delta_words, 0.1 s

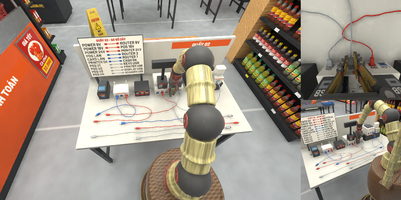R 187 885 697, -1 100 4, -99 0 -11, 17. Base. Camera 1734, 0 82 58, 100 0 0

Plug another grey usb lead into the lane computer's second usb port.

R left 2 up 1 away 12 tipaway 1 close 17 B500500500
